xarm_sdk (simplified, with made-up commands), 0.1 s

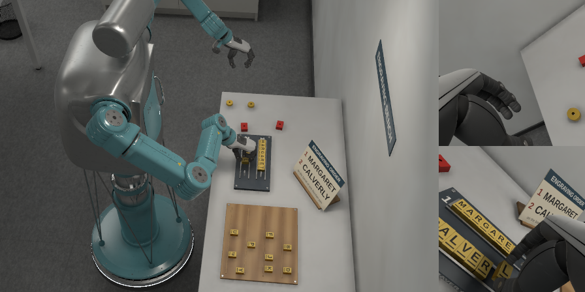R 452 -2 853, 4 0 -100, 100 -1 4, 11, tips 15 28 124, 15 64 125, 7 44 63. L 407 369 979, 0 -1 -100, -97 -24 0, 35, tips 15 -22 124, 24 -72 125, 6 -72 125. Base. Camera 458 -1265 2446, -5 64 -77, 100 8 0
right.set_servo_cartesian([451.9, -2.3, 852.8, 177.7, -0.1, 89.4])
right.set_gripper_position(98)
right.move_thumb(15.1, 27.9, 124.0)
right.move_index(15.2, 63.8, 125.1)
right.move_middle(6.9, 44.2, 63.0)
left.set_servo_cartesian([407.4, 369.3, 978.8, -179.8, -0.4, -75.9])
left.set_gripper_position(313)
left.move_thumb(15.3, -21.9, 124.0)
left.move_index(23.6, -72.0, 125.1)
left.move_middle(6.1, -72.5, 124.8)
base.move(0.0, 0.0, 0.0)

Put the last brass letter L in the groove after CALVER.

right.set_servo_cartesian([451.8, -2.4, 850.3, 177.8, 0.0, 89.7])
right.set_gripper_position(0)
right.move_thumb(16.0, 39.4, 121.2)
right.move_index(16.9, 52.4, 121.9)
right.move_middle(6.8, 44.3, 62.9)
left.set_servo_cartesian([407.4, 369.3, 978.7, -179.8, -0.4, -75.9])
left.set_gripper_position(317)
left.move_thumb(15.4, -21.5, 124.1)
left.move_index(23.5, -72.1, 125.2)
left.move_middle(6.1, -72.7, 124.9)
base.move(-0.1, -0.1, 0.0)
